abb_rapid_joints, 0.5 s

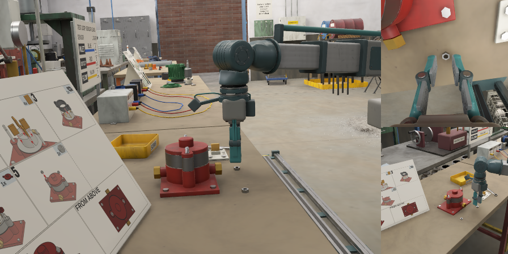R joints -26 94 116 116 0 -94 -143, 674 300 39, 1 0 -100, -19 -98 0, 25. Torso joints 522. Base. Camera 829 1253 302, -5 -98 -20, -100 7 -5
MoveAbsJ [-25.8,94.5,116.2,116.5,-0.2,-94.1,-143.4], vmax, fine, tool0;
g_MoveTo 24.8;
Set_torso [522.3];
Set_base [0.0,0.0,0.0];

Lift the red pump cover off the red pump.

MoveAbsJ [-28.3,100.2,141.9,142.2,-8.2,-86.7,-147.3], vmax, fine, tool0;
g_MoveTo 50.5;
Set_base [0.0,-0.1,0.0];
